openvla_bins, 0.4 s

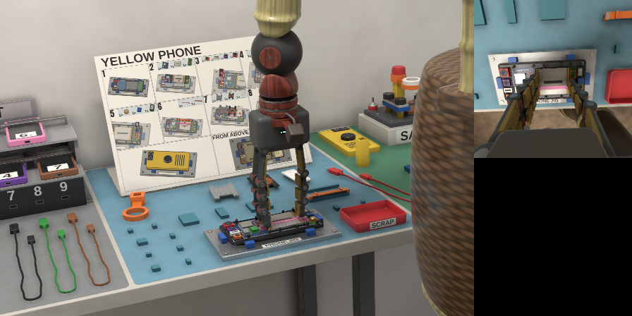R 77 87 1355, 5 93 37, 95 -16 27, 54. Base. Camera 1386, -7 -94 -33

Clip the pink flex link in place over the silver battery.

130 137 130 128 128 128 93 128 128 128
